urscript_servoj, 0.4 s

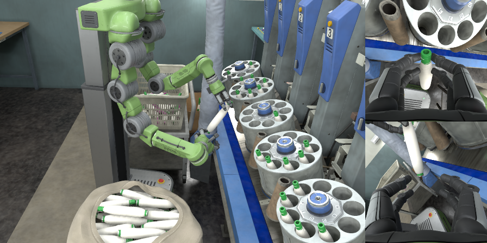R joints 21 -13 25 76 117 -126 78, 430 -79 754, 14 95 -29, 74 -30 -61, 58, tips 18 -37 146, 18 37 146, -18 38 146, -18 -37 147. L joints -19 -24 53 101 133 118 -97, 504 86 866, 55 -6 -83, 23 -95 21, 12, tips 18 13 146, 18 -14 145, -18 -19 147, -18 19 147. Torso joints 611. Base. Camera 464 -1323 1566, -12 86 -50, 99 15 3
servoj([0.3634, -0.2299, 0.4393, 1.3219, 2.0413, -2.2028, 1.3615]) # right
rq_move(138) # right
set_thumb([0.018, -0.037, 0.146]) # right
set_index([0.018, 0.037, 0.146]) # right
set_middle([-0.018, 0.038, 0.146]) # right
set_ring([-0.018, -0.037, 0.147]) # right
servoj([-0.3297, -0.4271, 0.9176, 1.7610, 2.3170, 2.0672, -1.6974]) # left
rq_move(232) # left
set_thumb([0.018, 0.013, 0.146]) # left
set_index([0.018, -0.014, 0.145]) # left
set_middle([-0.018, -0.019, 0.147]) # left
set_ring([-0.018, 0.019, 0.147]) # left
set_torso([0.611])
set_base([0.000, 0.000, 0.0000])

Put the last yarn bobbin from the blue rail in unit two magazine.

servoj([0.5425, -0.2610, 0.4496, 1.3878, 1.7985, -2.1827, 1.2905]) # right
rq_move(137) # right
set_thumb([0.018, -0.036, 0.146]) # right
set_index([0.018, 0.038, 0.146]) # right
set_middle([-0.018, 0.037, 0.146]) # right
set_ring([-0.018, -0.037, 0.146]) # right
servoj([-0.4057, -0.3938, 0.9851, 1.6845, 1.9693, 2.1147, -1.6216]) # left
rq_move(255) # left
set_thumb([0.018, 0.001, 0.140]) # left
set_index([0.018, 0.004, 0.138]) # left
set_middle([-0.018, 0.006, 0.136]) # left
set_ring([-0.018, -0.005, 0.137]) # left
set_base([0.000, 0.000, -0.0004])
